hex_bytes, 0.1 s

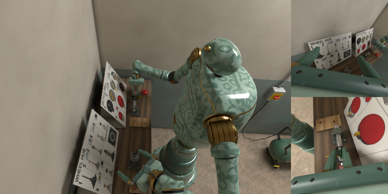R 6 1074 931, -2 77 -64, -100 -2 1, 17. L 1 743 275, -67 44 59, 66 -1 75, 110. Base. Camera 1177, 6 76 64, 100 -8 0

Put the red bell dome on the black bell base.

7D17B179681E7656FDD87800800800800800800000800800800
